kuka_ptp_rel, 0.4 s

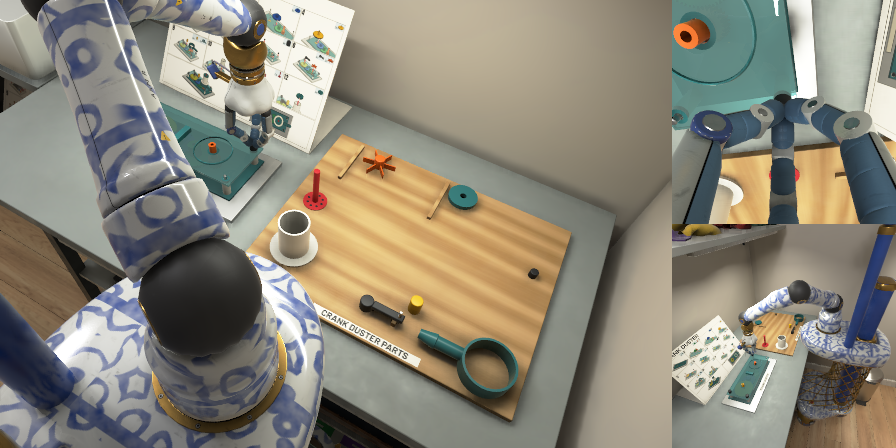R joints -64 59 -50 94 54 54 33, 493 257 82, 0 -1 -100, 78 -62 1, 1, tips 0 -8 146, 8 4 147, -8 3 147. Torso joints 592. Base. Camera -104 -200 785, 56 24 -79, 48 -87 7

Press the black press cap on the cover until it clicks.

PTP_REL {A1 -0.24, A2 -5.77, A3 -5.04, A4 3.77, A5 -3.00, A6 3.46, A7 -3.37}
GRIP(39.7)
SET_thumb({thumb_x 0.0, thumb_y -33.7, thumb_z 7.5})
SET_index({index_x 35.9, index_y 20.4, index_z 12.4})
SET_middle({middle_x -35.6, middle_y 20.9, middle_z 12.9})
SET_torso({t1 1.5})
